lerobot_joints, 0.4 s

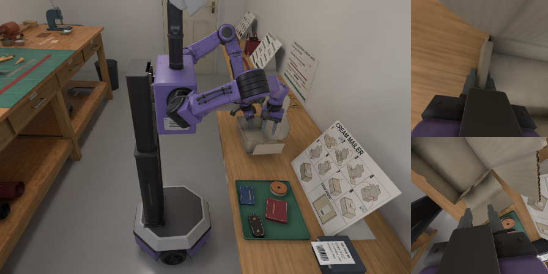R joints 131 28 45 106 -37 -74 15, 476 -126 169, 0 0 -100, 87 -48 0, 37. L joints 124 16 27 116 -99 -38 114, 485 144 23, 36 2 -93, 2 -100 -1, 19. Torso joints 739. Base. Camera 44 -1055 841, 11 79 -60, 99 -11 5
{"right_j1.pos": 131.2, "right_j2.pos": 27.8, "right_j3.pos": 45.5, "right_j4.pos": 105.7, "right_j5.pos": -36.7, "right_j6.pos": -74.2, "right_j7.pos": 15.1, "right_grip.pos": 39, "left_j1.pos": 123.9, "left_j2.pos": 15.9, "left_j3.pos": 27.5, "left_j4.pos": 115.9, "left_j5.pos": -98.7, "left_j6.pos": -38.3, "left_j7.pos": 113.6, "left_grip.pos": 21, "t1.pos": 738.9, "forward.pos": 0.0, "left.pos": 0.0, "turn_left.pos": 0.0}

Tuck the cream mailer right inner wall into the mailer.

{"right_j1.pos": 137.2, "right_j2.pos": 34.6, "right_j3.pos": 36.4, "right_j4.pos": 108.4, "right_j5.pos": -37.1, "right_j6.pos": -72.7, "right_j7.pos": 26.3, "right_grip.pos": 19, "left_j1.pos": 122.7, "left_j2.pos": 15.3, "left_j3.pos": 27.4, "left_j4.pos": 115.2, "left_j5.pos": -100.9, "left_j6.pos": -39.0, "left_j7.pos": 116.1, "left_grip.pos": 21, "t1.pos": 738.3, "forward.pos": 0.0, "left.pos": 0.0, "turn_left.pos": 0.0}
